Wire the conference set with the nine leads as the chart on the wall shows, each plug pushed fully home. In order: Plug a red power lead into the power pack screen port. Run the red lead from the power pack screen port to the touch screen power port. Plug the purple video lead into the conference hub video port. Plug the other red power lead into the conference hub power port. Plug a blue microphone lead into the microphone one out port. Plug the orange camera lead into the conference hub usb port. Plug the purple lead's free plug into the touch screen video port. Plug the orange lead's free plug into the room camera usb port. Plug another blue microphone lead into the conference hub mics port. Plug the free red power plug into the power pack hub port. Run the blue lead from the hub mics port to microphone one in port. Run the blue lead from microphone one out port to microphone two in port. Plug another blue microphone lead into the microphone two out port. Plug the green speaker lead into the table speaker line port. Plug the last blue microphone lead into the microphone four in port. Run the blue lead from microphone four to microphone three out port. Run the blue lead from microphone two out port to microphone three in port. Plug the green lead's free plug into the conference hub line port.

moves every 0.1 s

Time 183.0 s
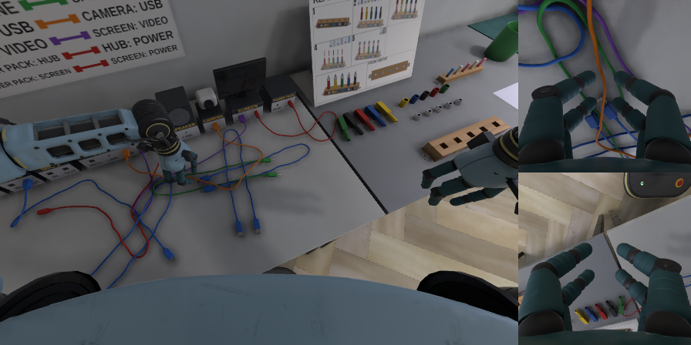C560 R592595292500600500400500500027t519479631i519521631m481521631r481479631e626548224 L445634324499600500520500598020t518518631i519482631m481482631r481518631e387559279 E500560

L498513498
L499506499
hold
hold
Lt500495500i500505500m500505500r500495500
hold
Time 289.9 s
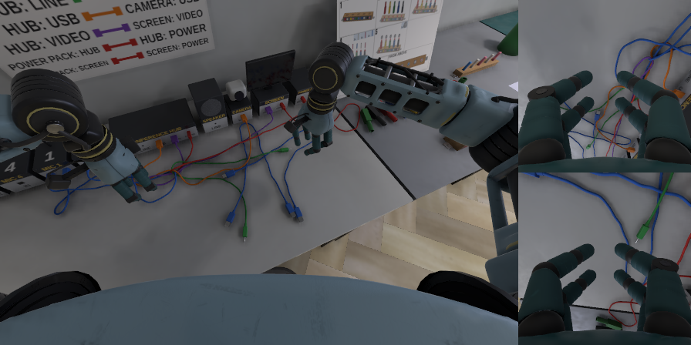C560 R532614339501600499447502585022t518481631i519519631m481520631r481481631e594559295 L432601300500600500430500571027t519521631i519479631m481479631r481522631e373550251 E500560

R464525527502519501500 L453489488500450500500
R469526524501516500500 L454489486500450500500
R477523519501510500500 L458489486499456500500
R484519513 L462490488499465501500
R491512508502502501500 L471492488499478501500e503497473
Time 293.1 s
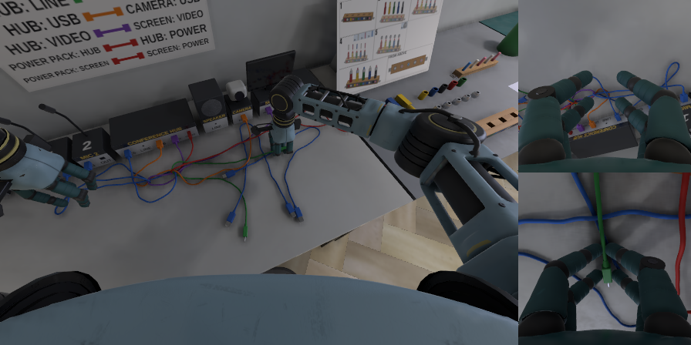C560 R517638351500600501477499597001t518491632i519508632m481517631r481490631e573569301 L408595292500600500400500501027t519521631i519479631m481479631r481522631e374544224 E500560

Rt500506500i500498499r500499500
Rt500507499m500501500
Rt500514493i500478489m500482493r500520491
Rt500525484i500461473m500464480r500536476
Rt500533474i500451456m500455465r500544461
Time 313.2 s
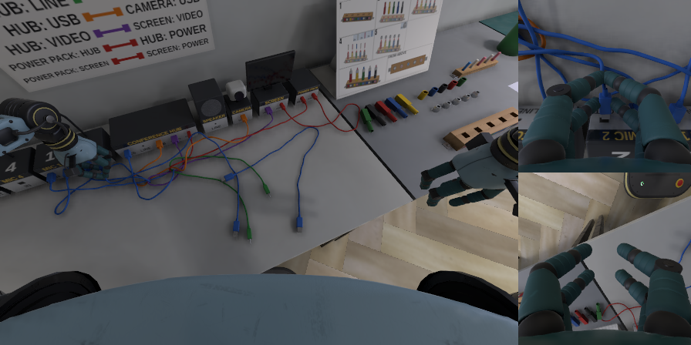C560 R591595292500600500400500501027t518478631i519522631m481521631r481479631e626543223 L382633328500600500408500461000t519504630i519495631m481489631r481514631e374556255 E500560

hold
hold
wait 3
L500500499502501501500
L501500499503502501500i500543459
L501500499503503501500
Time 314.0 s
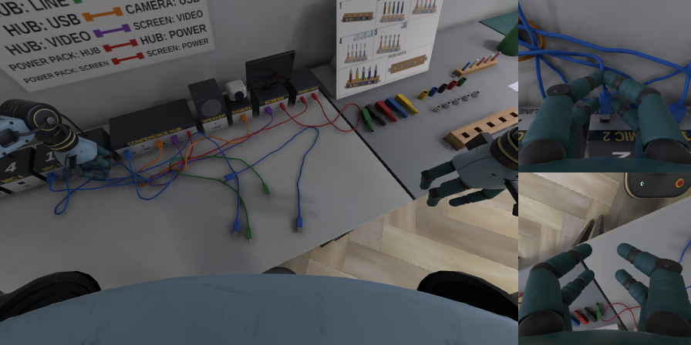C560 R591595292500600500400500501027t518478631i519522631m481521631r481479631e626543223 L382633328499600501408499461000t519505630i519495631m481489631r481514631e374555254 E500560

L501500500503503501500
L499500502
L498500504
L498500506
L498500506
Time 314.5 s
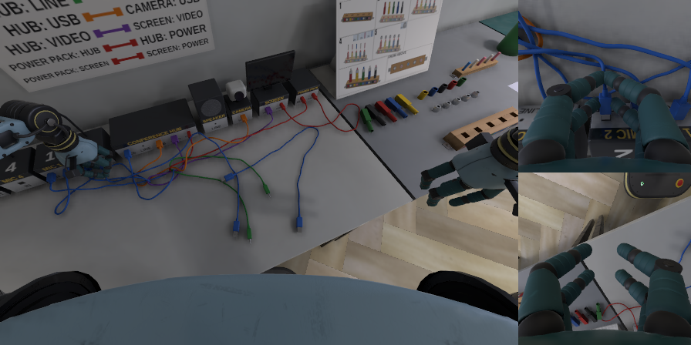C560 R591595292500600500400500501027t518478631i519522631m481521631r481479631e626543223 L382633329498600503407500464000t519504630i519495631m481489631r481514631e374556254 E500560

L498499506
L497499508
L496499509
L496500510
L496500510
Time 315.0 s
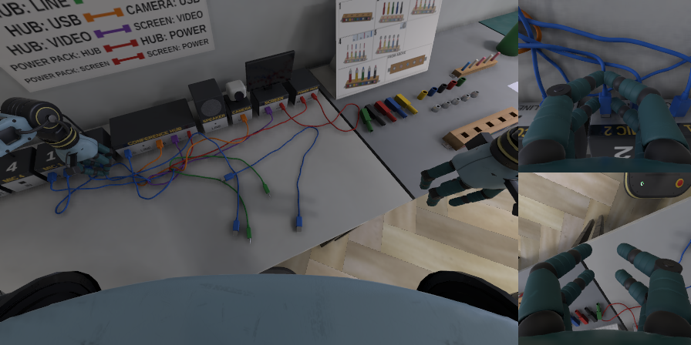C560 R591595292500600500400500501027t518478631i519522631m481521631r481479631e625543224 L381633331498600503407499464000t519504630i519495631m481489631r481514631e374556257 E500560

L495501511
hold
L496501510
hold
hold
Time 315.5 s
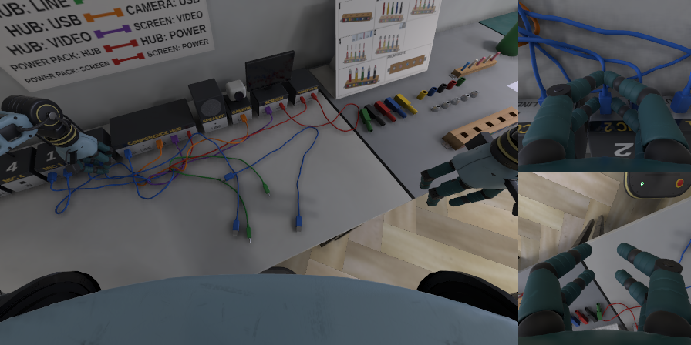C560 R591595292500600500400500501027t518478631i519522631m481521631r481479631e625543224 L380633333498600503407499464000t519504630i519495631m481489631r481514631e375557259 E500560

hold
hold
hold
L498501506t500470478i500542460m500543464r500456465
L498501505t500481487i500531476m500533478r500466478
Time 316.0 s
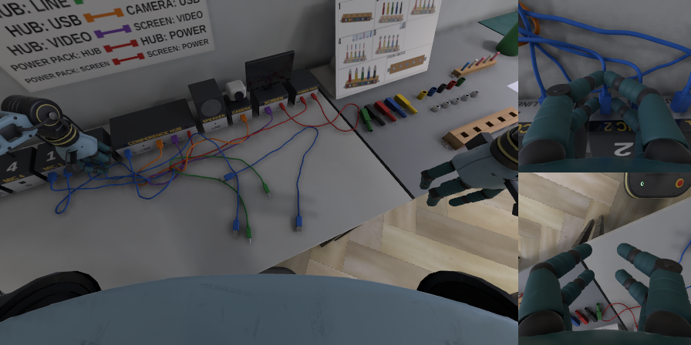C560 R591595292500600500400500501027t518478631i519522631m481521631r481479631e625543225 L380633333498600503407499464000t519504630i519495631m481489631r481514631e375557259 E500560

Lt500502497i500505494m500509494r500489494
Lt500516501i500485500m500491500r500506500
Lt500518502i500482501m500489501r500508501
L499500503500500500500t500515502i500481502m500489501r500508501
L501492498498500499500t500505501i500491501m500494501
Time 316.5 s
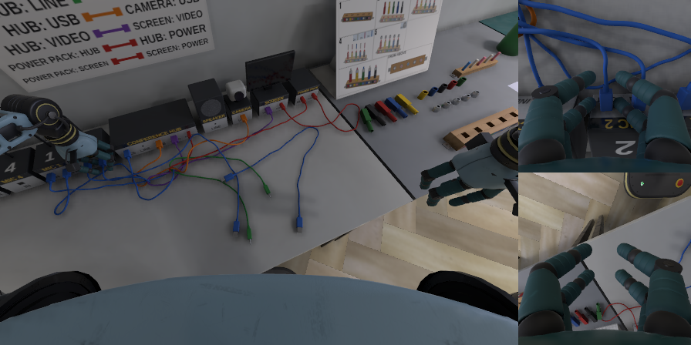C560 R591595292500600500400500501027t518478631i519522631m481521631r481479631e626543223 L380633333498600503407500464026t519522631i519480631m481479631r481520631e375557257 E500560

L502481494497500499500i500498500m500499500
L505470487t500499500r500502500
L510463480499502499500r500499500
L523463474500510499500t500494498i500508498m500508498r500490497
L537467473499522499500t500497500i500503500m500502500r500497500
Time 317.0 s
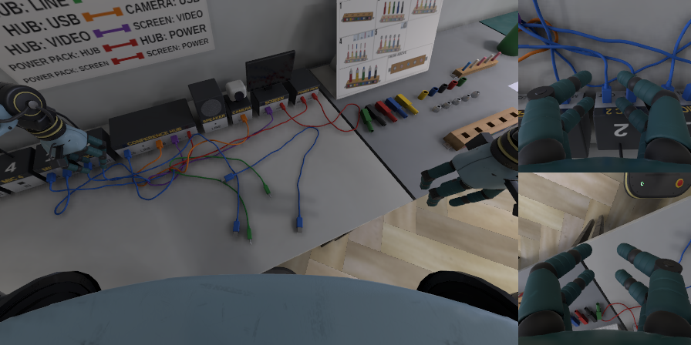C560 R591595292500600500400500501027t518478631i519522631m481521631r481479631e626543223 L383622327499600502406500467026t519521631i519479631m481480631r481521631e374553252 E500560

L551477479499535500500t500493498i500510497m500510497r500490497
L559486487499544500500t500501500i500500501m500500501r500500501
L564494494499549500500t500502501i500498501m500498501r500502501
L566497497499551499500
L567499499499551499500
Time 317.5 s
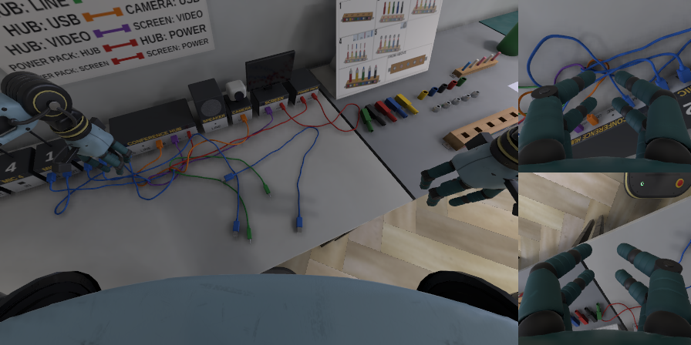C560 R591595292500600500400500501027t518478631i519522631m481521631r481479631e626543223 L408615322499600501404499528021t519519631i519482631m481482631r481518631e374553254 E500560

L567500499499551499500
L567500500500551499500r500501500e514510537
L566500500500551499500e518509540
L566499500500551499500
L566499500500551500500
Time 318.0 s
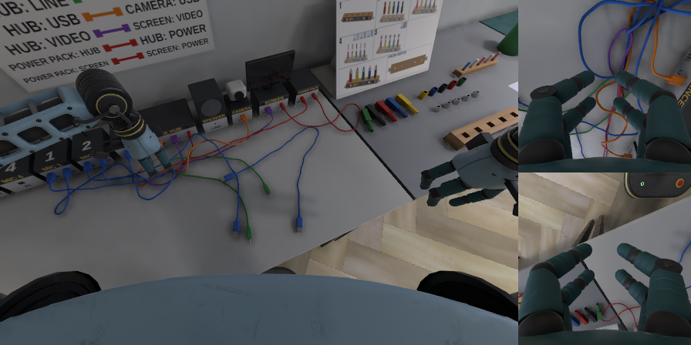C560 R591595292500600500400500501027t518478631i519522631m481521631r481479631e625543223 L436615322500600500450500587022t519520631i519481631m481481631r481519631e380558270 E500560

L566499500500551500500
L566500500500551499500
L566500500500551499500
L565500500500550499500
L565501500501550499500
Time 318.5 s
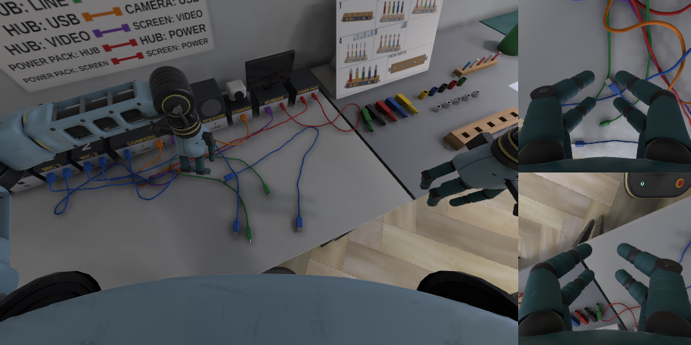C560 R591595292500600500400500501027t518478631i519522631m481521631r481479631e625543223 L465615323500600499525501597022t519520631i519481631m481481631r481519631e397562289 E500560

L565503499501550499500
L564509499501551499500
L562515498500550499500
L555521498500545499500
L547523497500538499500
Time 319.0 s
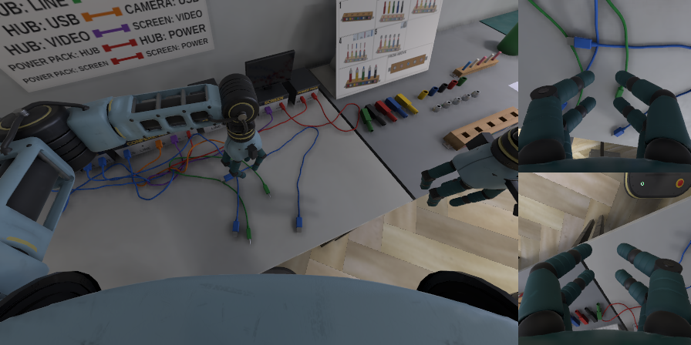C560 R591595291500600500400500501027t518478631i519522631m481521631r481479631e625543223 L492620323499600498584502554023t519520631i519481631m481481631r481519631e419564301 E500560

L534522497501525498500
L523518498
L511511499
L504505499
hold
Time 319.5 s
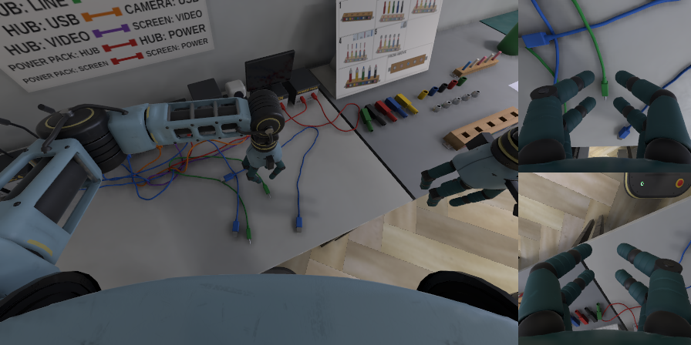C560 R591595291500600500400500501027t518478631i519522631m481521631r481479631e625543223 L502627322500600499594500534023t519520631i519481631m481481631r481519631e428567303 E500560

hold
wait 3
L498500499
hold
L498500499
hold
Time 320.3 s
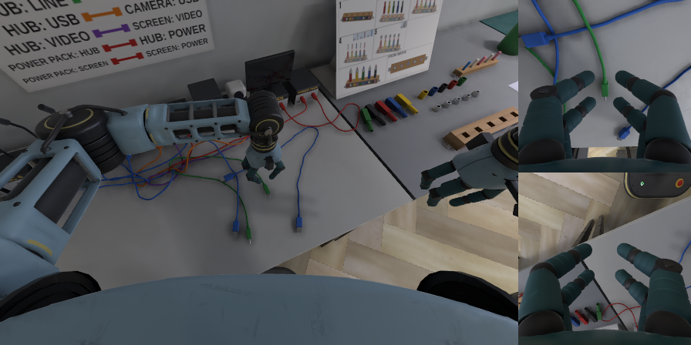C560 R591595291500600500400500501027t518478631i519522631m481521631r481479631e625543223 L502627322501600499594500535023t519520631i519481631m481481631r481519631e428567302 E500560

hold
L500510496500498501500
L501521493501495501500
L501529493501495501500
L501529494501496500500
L500522496
